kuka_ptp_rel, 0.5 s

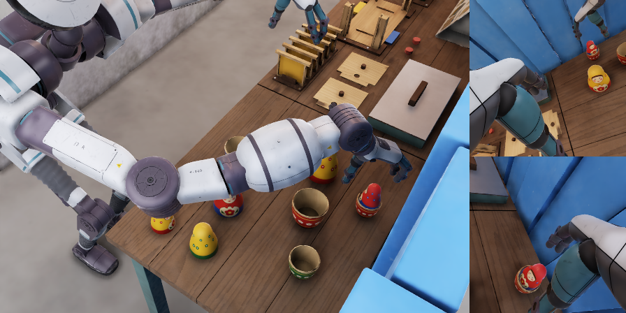R joints 119 5 -71 56 66 -66 13, 971 166 167, 0 -1 -100, 81 59 -1, 113, tips 22 -10 152, 34 122 154, 9 125 154. L joints 83 71 -10 122 75 -101 34, 615 427 341, 0 0 -100, -100 0 0, 119, tips 21 13 152, 30 -130 154, 6 -130 154. Torso joints 291. Camera 1009 -664 1135, -31 57 -77, 88 48 0

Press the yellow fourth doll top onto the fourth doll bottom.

R: PTP_REL {A1 -3.93, A2 14.17, A3 0.81, A4 24.67, A5 2.99, A6 -3.00, A7 0.59}
R: GRIP(74.3)
R: SET_thumb({thumb_x 0.3, thumb_y 17.7, thumb_z 0.3})
R: SET_index({index_x -0.1, index_y -15.6, index_z 0.0})
R: SET_middle({middle_x -0.1, middle_y -17.5, middle_z -0.1})
L: PTP_REL {A1 -0.34, A2 0.13, A3 0.15, A4 -0.02, A5 0.03, A6 0.23, A7 -0.07}
